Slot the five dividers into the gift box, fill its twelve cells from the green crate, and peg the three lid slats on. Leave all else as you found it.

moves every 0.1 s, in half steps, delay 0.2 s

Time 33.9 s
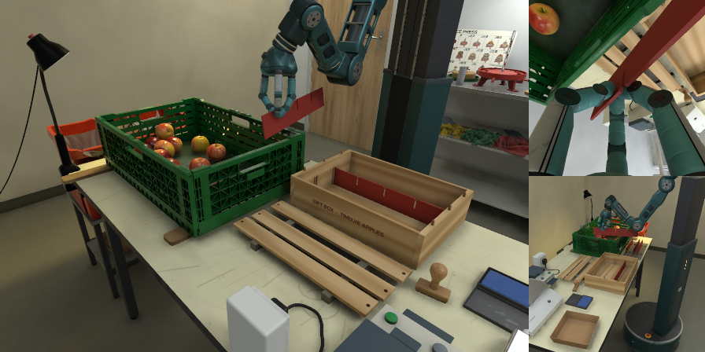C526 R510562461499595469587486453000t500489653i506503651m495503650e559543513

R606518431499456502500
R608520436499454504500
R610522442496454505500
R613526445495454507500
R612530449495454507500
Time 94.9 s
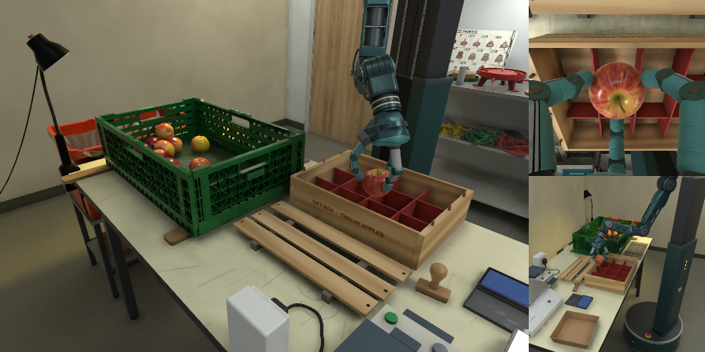C526 R567592429500600500478500598062t500461652i534520652m465520652e578546510

R499572502i480490494m520489494
R500564500i480490494m520489494
R500546500i480490494m520489494
R500530500t500511498i485493496m515492496
R502516501t500504499i495497499m505497499
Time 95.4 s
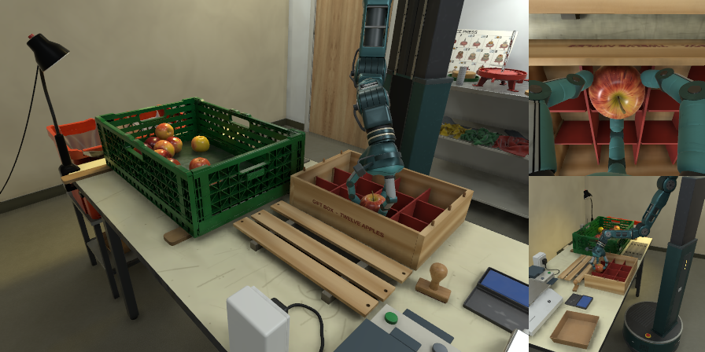C526 R567610430500600501478499598062t500461652i534520652m465520652e578546511

Rt500499500i501500500m499500500
Rt500499500m499501500
Rt500498500i501501500m499501500
Rt500497500i503502500m498501500
Rt500497500m499501500
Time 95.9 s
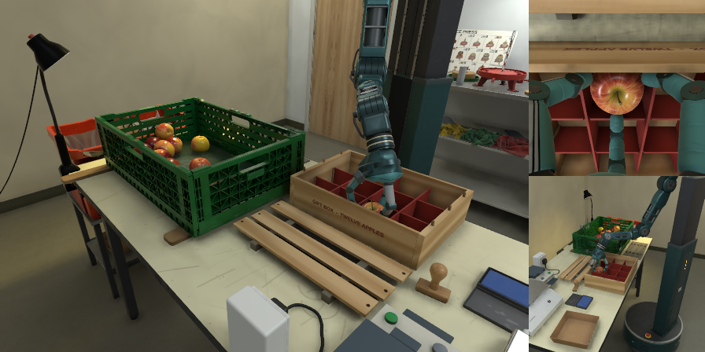C526 R567613429500600500478500598066t500460652i535520652m463521652e578546510

hold
Rt500498500
hold
Rm499501500
Ri501501500
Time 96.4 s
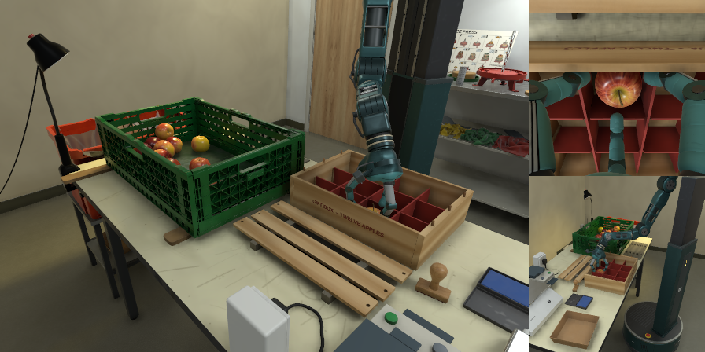C526 R567613430500600500478500598070t500457652i538522652m462522652e578546510

hold
R500498500t500498501i502501500m498501501
R500482500
R496462499t500496500i504502500m496502500
R486440497500500504500t500497500
R469426492500500506500t500498500i502501500m499501500
R439438487499500513500
R411458485500502517500
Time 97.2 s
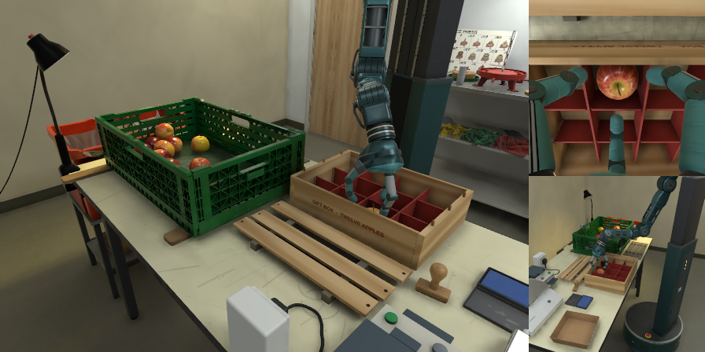C526 R566607429499600500478500598076t500453653i540523652m460523653e578546511

R397472489500504517500
R395478494500506517500
R395476500501506515500
R397472506501506513500
R398468508503506514500
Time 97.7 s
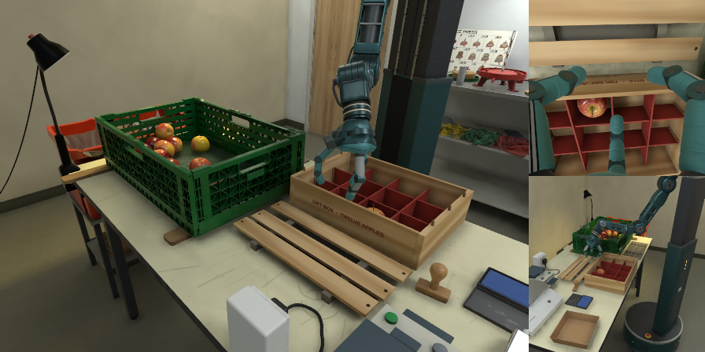C526 R545594427486599499481498598078t500452653i541524652m459524653e571543505

R400464509502506516500
R401462511502504516500
R403460514502504516500
R404456517501504513500
R406454517503504514500
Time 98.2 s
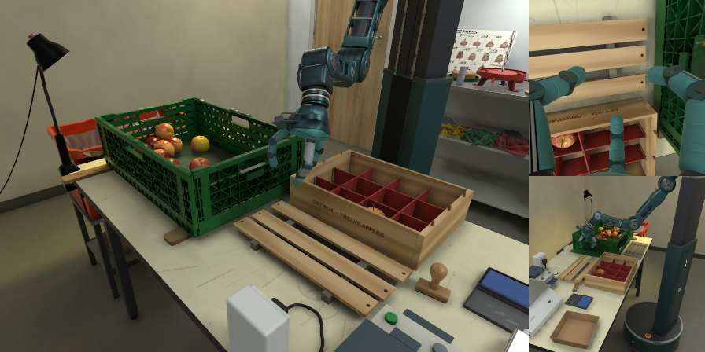C526 R513584429472596503487493599078t500452653i541524652m459524653e561537501

R407452520502504516500
R408452523502504516500
R411456526502504516500
R416462528503504514500
R436474522502502511500
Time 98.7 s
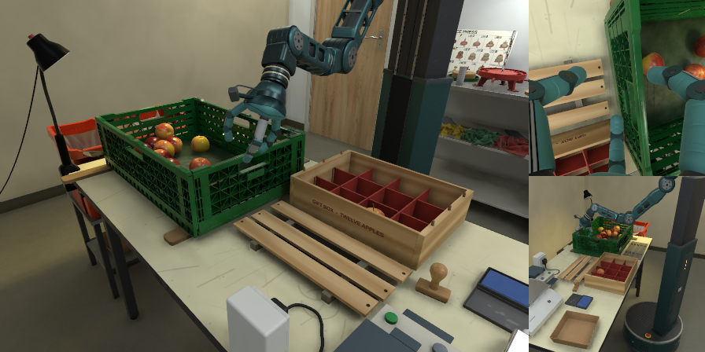C526 R486571435459591506492490599078t500452653i541524652m459524653e549531499

R458484516501502509500
R482492508
hold
hold
R500500500
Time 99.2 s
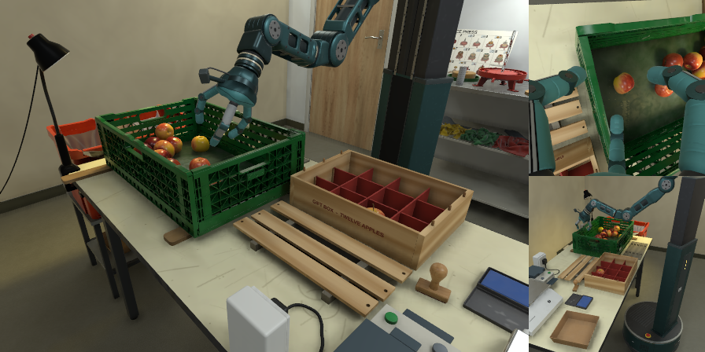C526 R471565440451587509495488599078t500452653i541524652m459524653e543527499

R500500500502498501500
R499500504505494504500
R498500506508488507500
R496500509514478514500
R495498513523468519500
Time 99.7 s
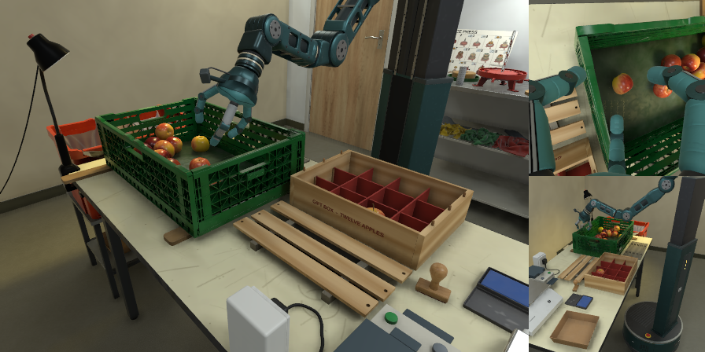C526 R471565440449586509493486599078t500452653i541524652m459524653e543527499

R494498517527462523500
R492498516530460527500
R492500516533460526500
R490498515533460526500
R491498518532460523500
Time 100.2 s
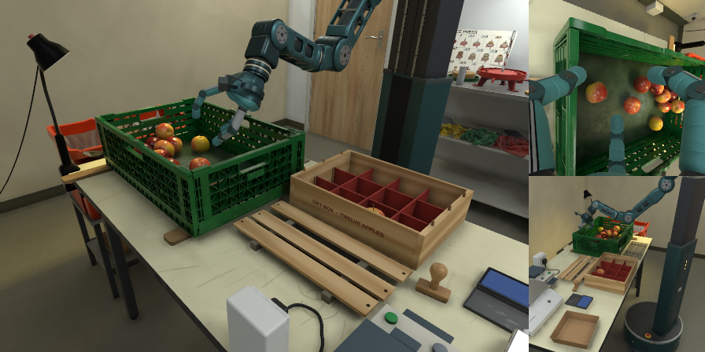C526 R469564444432573508470462587078t500452653i541524652m459524653e547531502

R493498519532460523500
R493498519533460521500
R494498517531462518500
R494498517531462518500
R495500518531464518500
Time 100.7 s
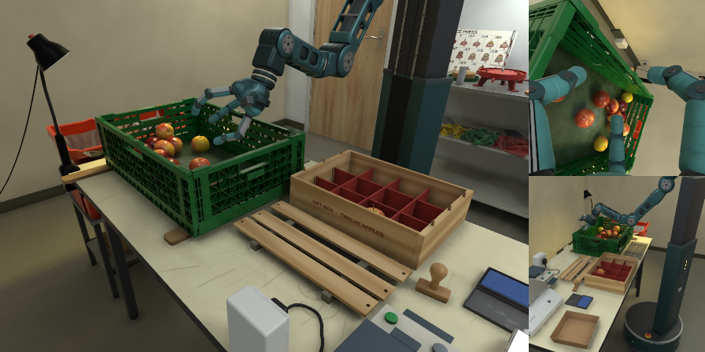C526 R466563448416554498453430555078t500452653i541524652m459524653e550536506

R498500516530464516500
R501500515531464514500
R502500516532464512500
R502500518532464512500
R504500519532464512500
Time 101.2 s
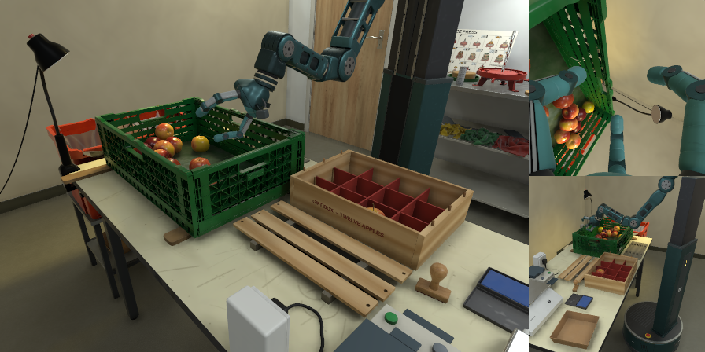C526 R465563452412544481454412514078t500452653i541524652m459524653e553539511

R506500517532464510500
R508500518532466510500
R507500520532466510500
R511500521533464508500
R513500522534462507500
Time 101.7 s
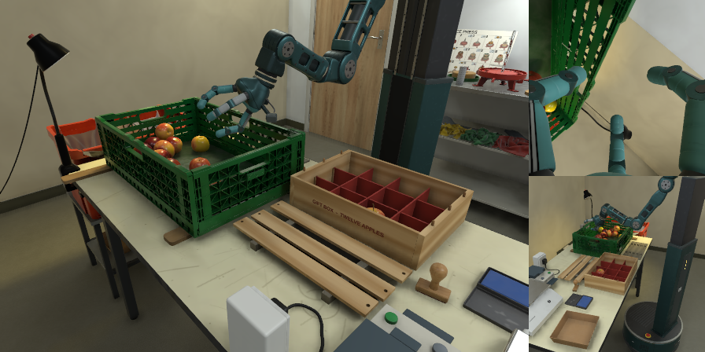C526 R467562457417543464466410472078t500452653i541524652m459524653e555542515

R515498523534462507500
R516498525535464505500
R520498527535462503500
R522498528535460503500
R525496531537460504500
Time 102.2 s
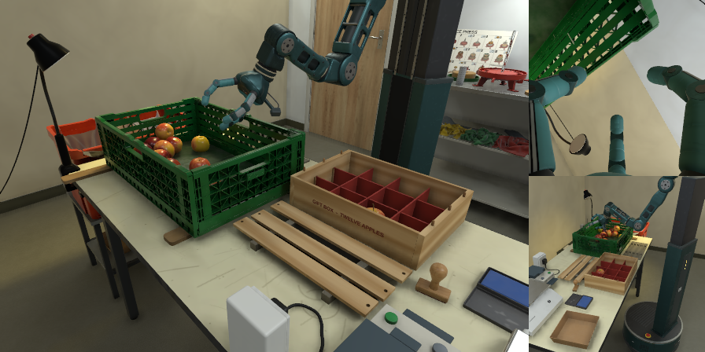C526 R471563462428551452486422439078t500452653i541524652m459524653e556544519

R528496534538460502500
R531496536539460498500
R533496536539458498500
R534494539539456498500
R538494540540458496500
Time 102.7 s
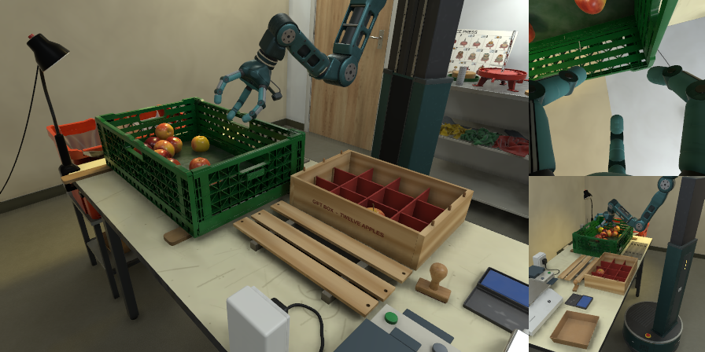C526 R479562472449570450518452414078t500452653i541524652m459524653e557545521

R537494538538462495500
R532496534533466493500
R522496526524474494500
R515498516514482497500
R508498507507492498500
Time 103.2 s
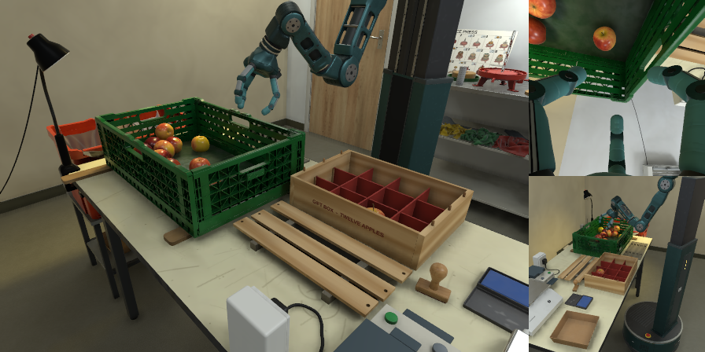C526 R489561483469587462550481416078t500452653i541524652m459524653e558546522

R503500503503498499500
R500500500
hold
B500500499
B501500492
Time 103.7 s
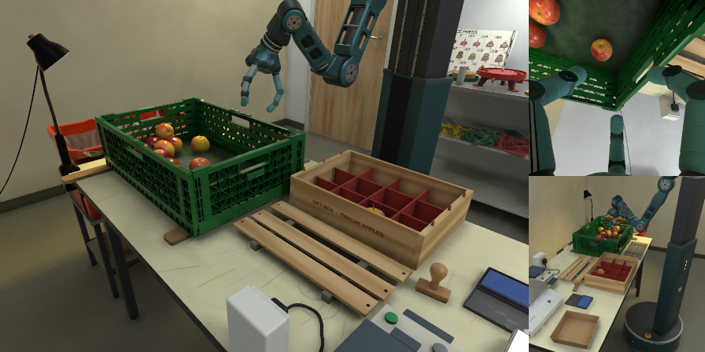C526 R492561485474590466557486419078t500452653i541524652m459524653e558546523

B502500478
B503500462
R497500503 B504500449
B505500440
B505500435
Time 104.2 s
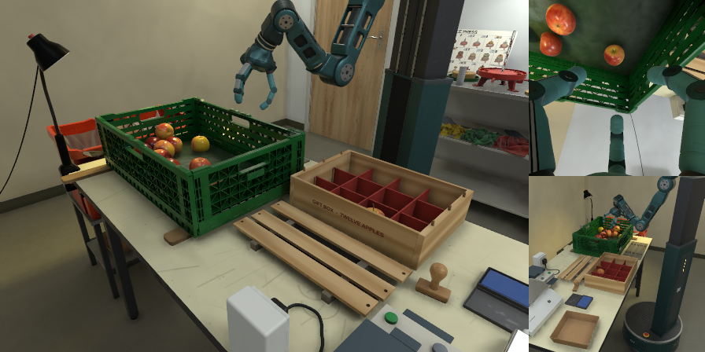C526 R487561492472590468551486415078t500452653i541524652m459524653e556546525

B505500432
R502500501 B505500433
B504500438
B503500447
B503500458
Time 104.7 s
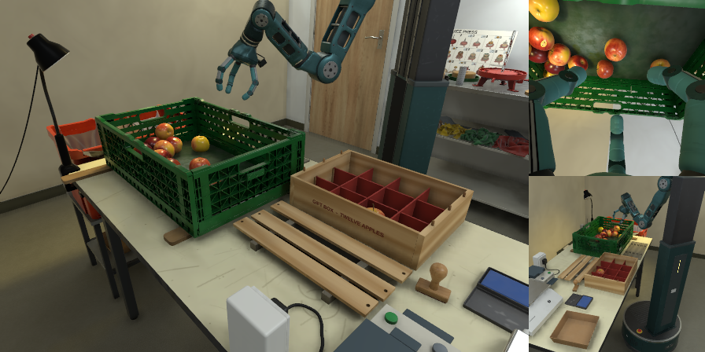C526 R472561527464590476526486405078t500452653i541524652m459524653e548546538

R501500498 B502500472
B501500488
R500500496 B507500497
B520500500
B534500502
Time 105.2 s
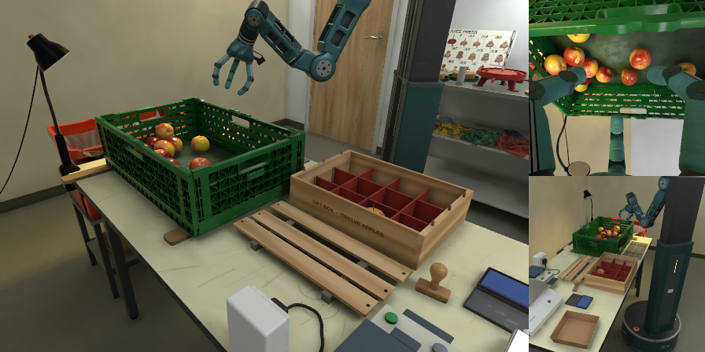C526 R469561541462590480516485402078t500452653i541524652m459524653e546546545

B546500505
B553501505
R493504502 B556501505
B553501503
B545501502
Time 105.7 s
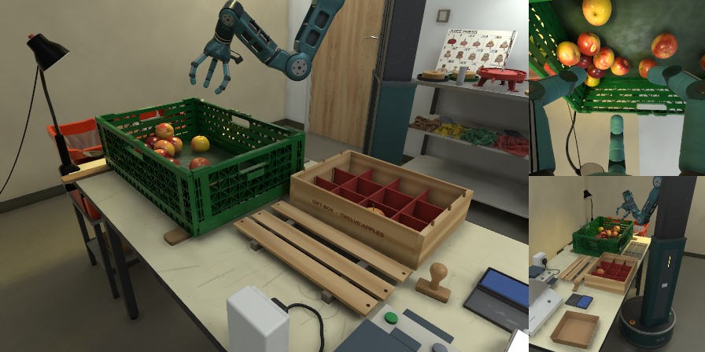C526 R446561546461590481515486402078t500452653i541524652m459524653e526546549

B534501502
B520501501
B506501502
B501501507
B503501516
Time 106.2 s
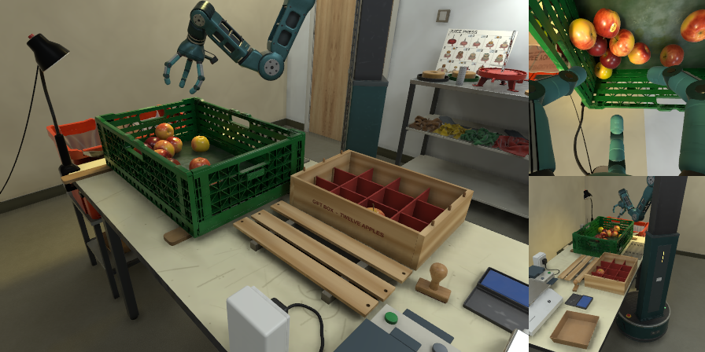C526 R427561548462590481515485402078t500452653i541524652m459524653e505546552

B506501528
R494504500 B508501538
R493504497 B510501547
B512501556
B514502563
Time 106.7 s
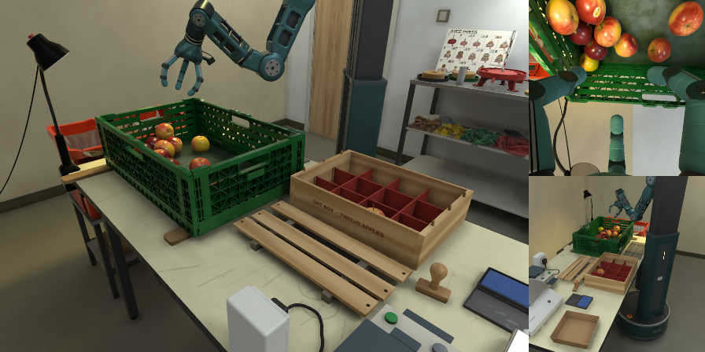C526 R427561535464590477525486404078t500452653i541524652m459524653e503546548

B515502568
B515502572
B515502575
B516502576
B517502577
